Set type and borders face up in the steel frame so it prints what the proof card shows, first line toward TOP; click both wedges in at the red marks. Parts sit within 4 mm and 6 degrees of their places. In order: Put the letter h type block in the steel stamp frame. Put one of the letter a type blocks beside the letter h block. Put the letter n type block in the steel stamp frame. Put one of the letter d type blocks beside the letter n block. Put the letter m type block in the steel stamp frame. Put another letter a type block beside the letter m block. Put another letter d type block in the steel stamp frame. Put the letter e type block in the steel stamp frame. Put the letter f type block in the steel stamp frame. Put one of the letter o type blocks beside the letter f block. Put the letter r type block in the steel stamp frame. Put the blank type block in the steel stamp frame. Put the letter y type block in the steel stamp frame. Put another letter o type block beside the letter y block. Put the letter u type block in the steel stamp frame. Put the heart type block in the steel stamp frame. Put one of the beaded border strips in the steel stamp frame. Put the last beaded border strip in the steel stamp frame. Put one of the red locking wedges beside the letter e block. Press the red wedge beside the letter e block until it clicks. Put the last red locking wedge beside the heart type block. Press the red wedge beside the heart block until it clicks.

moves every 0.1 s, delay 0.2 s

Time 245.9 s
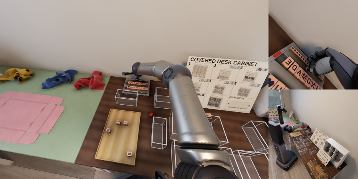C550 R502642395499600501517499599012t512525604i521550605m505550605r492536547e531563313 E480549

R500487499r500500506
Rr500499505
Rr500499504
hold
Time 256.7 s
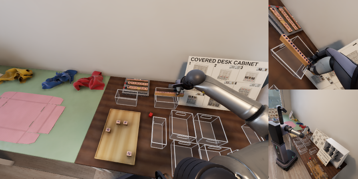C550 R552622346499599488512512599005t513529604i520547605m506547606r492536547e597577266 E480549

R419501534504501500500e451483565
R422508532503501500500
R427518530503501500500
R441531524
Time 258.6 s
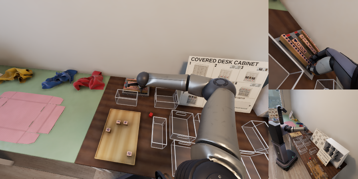C550 R508639366500600495515505599005t513529604i520547605m506547606r492536547e565571305 E480549

R500499499503500496500
R500500498506500493500t502514495m499492496
R500501498508500492500
R499502497507500494500
R498503496505500496500
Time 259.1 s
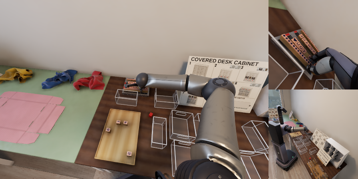C550 R508639366504600499515501599005t513529604i520547605m505547606r492536547e565571305 E480549

R497503496
R497504498498500500500
R497504500495500502500
R498504502494500504500
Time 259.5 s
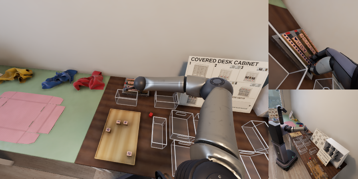C550 R508640365508600504515495599005t513529604i520547605m505547606r492536547e564571306 E480549

R499505502494500505500e503506499
R501506502495500506500
R502507501496500506500
R501507500
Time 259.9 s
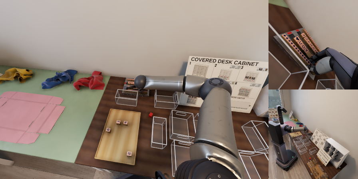C550 R507642366504600498515502599005t513529604i520547605m505547606r492536547e563572306 E480549

R501507499499500504500
hold
hold
R499499499500500499500
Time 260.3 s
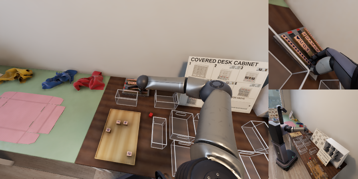C550 R508644366499600495515505599005t513529604i520547605m505547605r492536547e565574305 E480549

hold
hold
hold
hold
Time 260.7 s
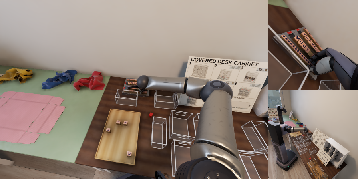C550 R508644366499600495515505599005t513529604i520547605m505547605r492536547e565574305 E480549

hold
R500500499498500501500
R500501500495500504500
R501502501493500505500
R500503500
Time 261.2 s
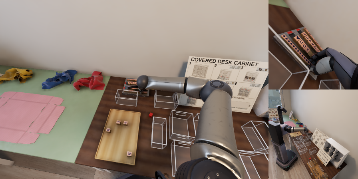C550 R508644366499600495514505599005t513529604i520547605m505547605r492536547e565574305 E480549

R499499500500500500500
R499500499
hold
hold
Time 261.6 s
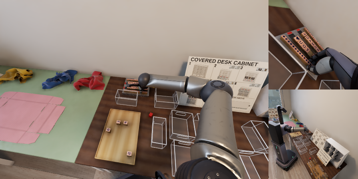C550 R508644367495599490514510598005t513529604i520547605m505547605r492536547e565574305 E480549

hold
hold
R499496499
R499493499
R499488499501500501500
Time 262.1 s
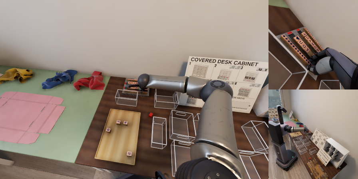C550 R508644366497600492514508599005t513529604i520547605m505547605r492536547e565574305 E480549

R499485499503500501500
R500487499
R500490500
R500494500
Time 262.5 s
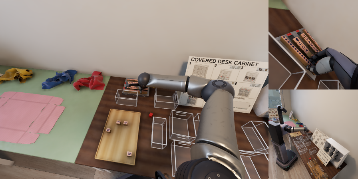C550 R508641366496600493514508599005t513529604i520547605m505547605r492536547e566573305 E480549

hold
hold
hold
hold
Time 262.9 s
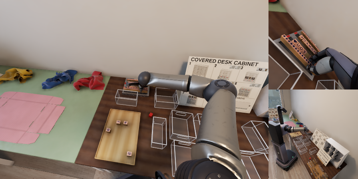C550 R508639366496600494514506599005t513529604i520547605m505547605r492536547e567572304 E480549

R500500499503499496500
R500500498506498493500
R499501497508498492500
R498502497507499493500
R498502496
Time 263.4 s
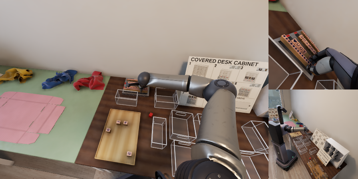C550 R508639366499600496514504599005t513529604i520547605m505547605r492536547e566572304 E480549

R498503496
R497504498498500500500
R497504500495500502500
R498505502494500504500
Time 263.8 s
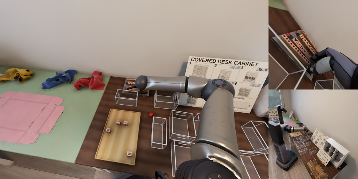C550 R508640366505600502513497599005t513529604i520547605m505547605r492536547e565572305 E480549

R500505502494501505500
R501506501495500506500
R501506501496500505500
R501506500498500504500
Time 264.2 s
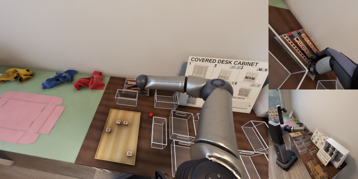C550 R507642366502600497513503599005t513529604i520547605m505547605r492536547e565572305 E480549

R501506500500500504500
R500505499
R500504499
R499499499499500499500m500494497
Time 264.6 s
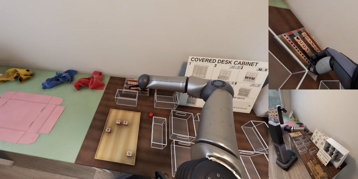C550 R508644366497600494513507599005t513529604i520547605m505547605r492536547e565573305 E480549

hold
hold
hold
hold
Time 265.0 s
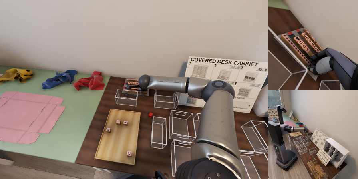C550 R508644366496600494513507599005t513529604i520547605m506547605r492536547e566573305 E480549

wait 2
R498500500501500499500
hold
R498501500
R498502500501500499500
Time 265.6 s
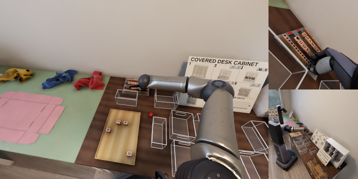C550 R508644366497600494513507599005t513529604i520547605m506547605r492536547e565573305 E480549

R499503500
hold
R499503499
hold
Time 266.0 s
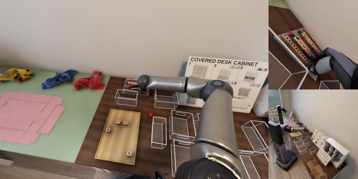C550 R508644367498600495513505599005t513529604i520547605m506547605r492536547e565573305 E480549

hold
R499502500t501512496i499495498m499495498
R499500500t500505499i500498499m500498499
Rt500499500i500501500m500501500
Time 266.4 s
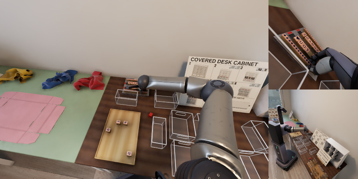C550 R508644367498600495513505599005t513529604i520547605m506547605r492536547e565573305 E480549

R499499500t500498500i500502500m500502500
R499498500t500497500i500503500m500504500
R499497499t500497500i500505500m500505500
R499497499i500504500m500505500
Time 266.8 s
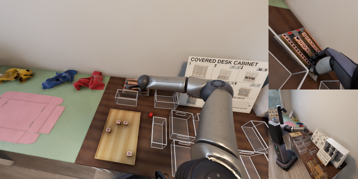C550 R508644367498600495513505599008t512526605i520548605m506547605r492536547e565573305 E480549

R500495499t500500499
R500490499m501503500
R500484499t501501500i500502500m500503500r500500501
R499478499m500501500r500499504
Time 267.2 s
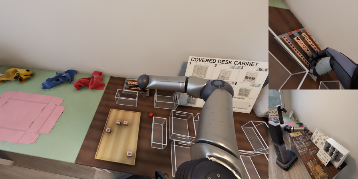C550 R508643366498600495513505599015t512524605i520552605m506552605r492536547e565573305 E480549

R499475499i500501500
R499480499r500499505
Rr500499504
Rr500499504
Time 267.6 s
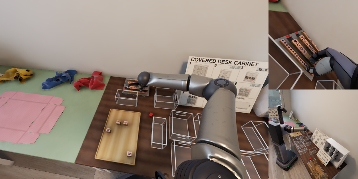C550 R508638366498600495513505599016t513525604i520554605m506554605r492535550e566571304 E480549

hold
hold
hold
Rt500496501i500505502m499497498
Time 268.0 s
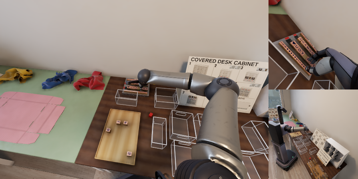C550 R508635366498600495513505599016t513525605i520554605m506554605r492534555e567569304 E480549

Rt499486502i498517503m498488488
Rt500474501i497527501m499483474
Rt500469498i494529497m500488466
Rt501476497m501494470
Ri495510497m501499485
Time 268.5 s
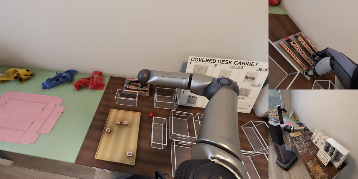C550 R508635366498600495513505599036t512508607i518574608m504539587r492534555e567569304 E480549

Rm501498494
Rm500500497
R500499498t500508501i500497501
R501499493501502499500t499516501i500488501
R504499483502506498500t499515501i500485501
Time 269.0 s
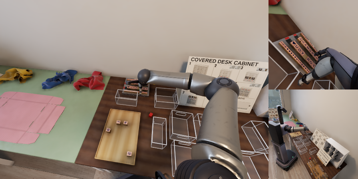C550 R508635366498600495513505599060t513490603i512589604m505536564r492534555e567569304 E480549

R509499466503512498500t500512500i500487500
R515499449503517498500t500512500i500489500
R520499434503522498500t500512500i500487500e523505484
R523500426504525498500t500506500i500495500m500500499
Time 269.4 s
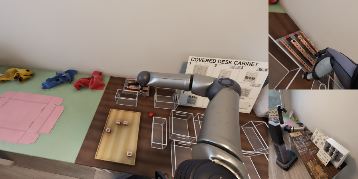C550 R509635362499600496518504598038t512505605i513574605m505537563r492534555e568569303 E480549

R523504424504526498500t500501500i500498500m501500500
R521508429504525498500t500502500i500497500m501500500
R517513443502520498500t500501500m500500501
R512516459501515499500t501508499i501490499m500500498r500500498
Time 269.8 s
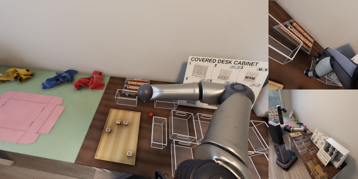C550 R515635341500600501542499591024t513515605i513565605m505537562r492534555e575570298 E480549

R507512477t500502500i500498500m499500500r500500501
R503507489i500501500r500500501
Rm500500501
hold
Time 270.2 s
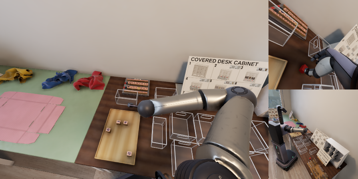C550 R520639326502600503558497581016t513519604i513558605m505537561r492534554e577573297 E480549

R499500499
hold
R499502499
R499506499500500499500
R499511499
